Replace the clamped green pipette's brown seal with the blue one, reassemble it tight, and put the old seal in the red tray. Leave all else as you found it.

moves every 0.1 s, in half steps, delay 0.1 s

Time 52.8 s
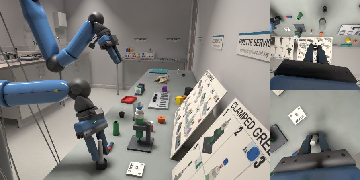C516 R473593376531592475437501422023e376534383 L482526466547585476546500589016e396530488

hold
hold
hold
R500482500
R500464500
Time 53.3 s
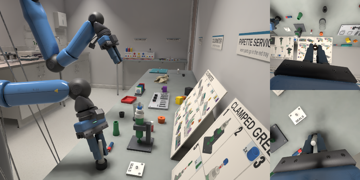C516 R473592376531592475437500422018e376534383 L482526466547585476546500589016e396530488

R504446505501496502500
R510432512501492502500
R522420523500486500500
R533414534500480500500
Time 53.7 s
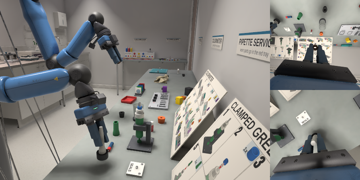C516 R475581378531592477439501420018e377534383 L482526466547585476546500589016e396530488

R540410540500476500500
R540410542501474502500
R540410540501476502500
R540410540500476500500
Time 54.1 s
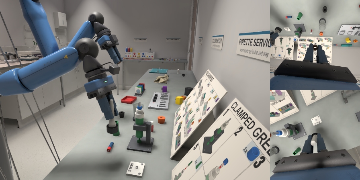C516 R484559387535592483457500410018e387533385 L482526466547585476546500589016e396530488

R540412542500476500500
R543416545500474500500
R555438556500468500500
R562464565500464500500
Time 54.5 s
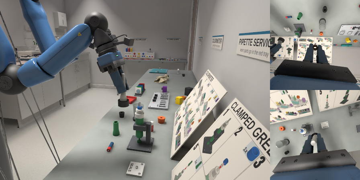C516 R493540397538592491476500403018e403530388 L482526466547585476546500589016e396530488

R559486561501468497500
R550504552501474497500
R528520531501484497500
R510526514501492497500
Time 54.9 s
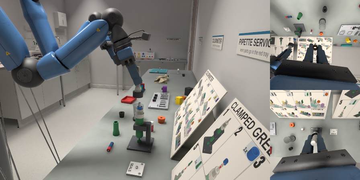C516 R506539410539592499498500400018e415525393 L482527466547585476546500589016e396530488

R503518503
R500506500
hold
hold
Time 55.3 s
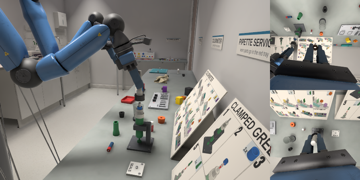C516 R506542410540592501500501400018e415526393 L482526466547585476546500589016e396530488

R499512498498500501500
R501524496497500503500
R501532497
R500536500
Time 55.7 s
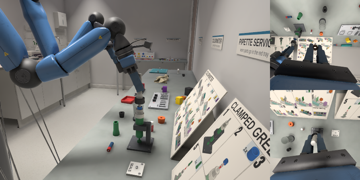C516 R506546410539592499500499400018e414526393 L482526466547585476546500589016e396530488

R498534501
R500526500
R500520500
R497516499500500500534
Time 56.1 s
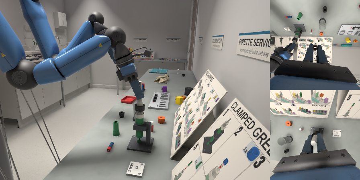C516 R506553410539592499500499400018e412527392 L482526466547585476546500589016e396530488

R500508500
R500502500
hold
R500502500
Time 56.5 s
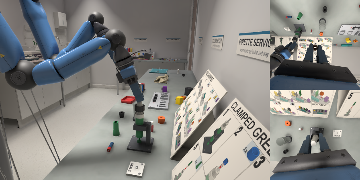C516 R506554410539592499500499400036e411527392 L482526466547585476546500589016e396530488

hold
hold
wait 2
R498508501
R496518501
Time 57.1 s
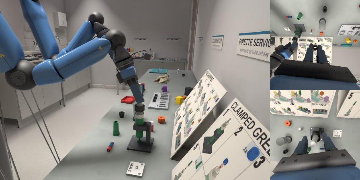C516 R506554410539592499500499400052e411527392 L482526466547585476546500589016e396530488

R494532502
R494542502501500497500
R496536501
R496522501500500500460
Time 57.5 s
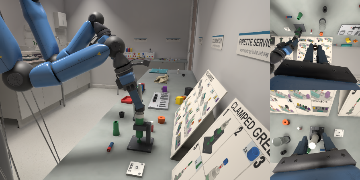C516 R506561410539592500500499400052e408529391 L482526466547585476546500589016e396530488

R498510501500500500460
R500504500500500500460
hold
R500498500502500499460
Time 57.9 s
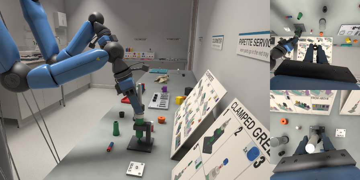C516 R505565411539592500500500400046e407529391 L482526466547585476546500589016e396530488

hold
hold
hold
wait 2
R499500504500522500500
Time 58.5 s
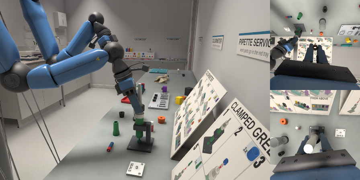C516 R505565410539592499500499400037e407529391 L482526466547585476546500589016e396530488

R499500504500550500500
R501502504502576499500
R501502504502598499500
R501502504502606499500
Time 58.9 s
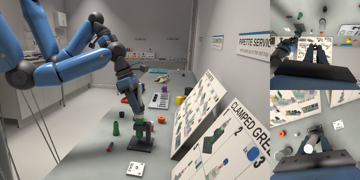C516 R505565410535592482456499410037e410528394 L482526466547585476546500589016e396530488

R501502504502608499500
R501502504502610499500
R501502502501610497500
R501502502501608497500
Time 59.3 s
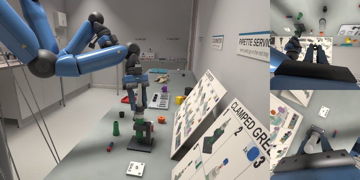C516 R505565410510592462404499472037e423520402 L482526466547585476546500589016e396530488

R501502502501610497500
R501502502499610498500
R501502502499608498500
R499502503499608498500
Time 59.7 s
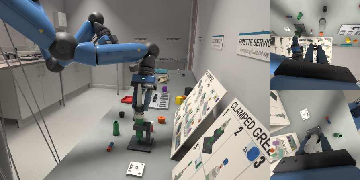C516 R506565410479592467415500553037e441506405 L482526466547585476546500589016e396530488

R498502501499610498500
R498502501499610498500
R498502501499610498500
R499502503499608498500
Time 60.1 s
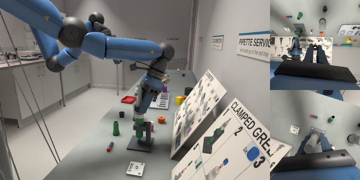C516 R506565410461592494483500598037e451495400 L482527466547585476546500589016e396530488

R499502503497608499500
R497502503497608499500
R497502503497608499500
R497502503500608500500
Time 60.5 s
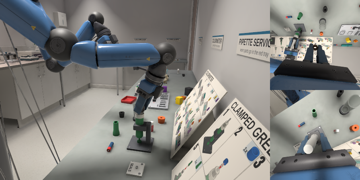C516 R506565410470592524561500579037e446503390 L482526465547585476546500589016e396530488

R497502503500610500500
R497502505500608500500
R497502505500608500500
R497502505500608500500
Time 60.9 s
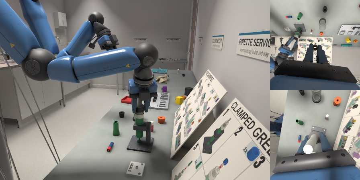C516 R506565410498592539600500507037e430518385 L482526466547585476546500589016e396530488

R497502505500608500500
R497502505500608500500
R497502505500604500500
R499502504500584500500
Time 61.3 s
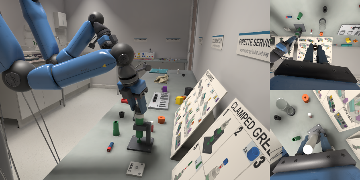C516 R505565410527592528572499431037e413527386 L482526466547585476546500589016e396530488

R499502504500560500515
R499500504500528500500
R499500504500498500500
R499500504500470500500
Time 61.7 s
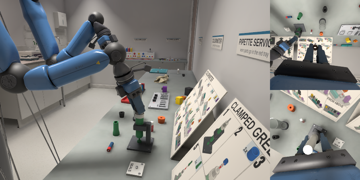C516 R505565410535592516543500410042e407529388 L482526466547585476546500589016e396530488

R500500500500448500500
R501500497500422500500
R501500497500400500500
R501498497500390500500
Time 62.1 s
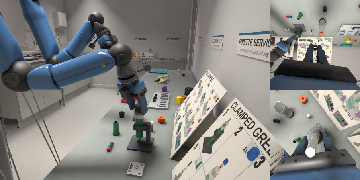C516 R505566411526592528574500432052e412527387 L482526466547585476546500589016e396530488

R502498499500388500500
R500500500500386500500
R500498500500386500500
R501498502500386500500
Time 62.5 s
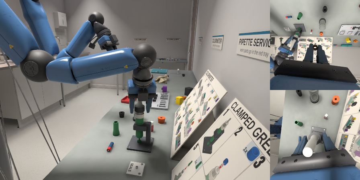C516 R505566410492592538598500522052e428519385 L482526466547585476546500589016e396530488

R501498502500384500500
R498498501500384500500
R500498500500386500500
R498500501498386501500
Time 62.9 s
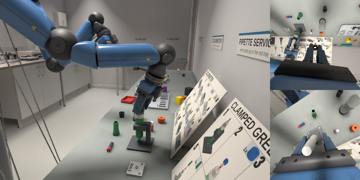C516 R506565410465592518544500590052e446504390 L482526466547585476546500589016e396530488

R498500501499386498500
R498500501499386498500
R498500501500386500500
R498500501500386500500
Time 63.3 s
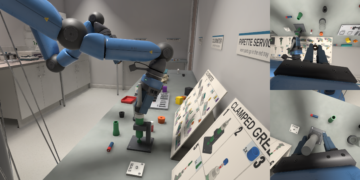C516 R506565410463592488469500595052e450496400 L482527466547585476546500589016e396530488

R500500500500386500500
R498500501498386501500
R498500501498388501460
R497500499500408500460
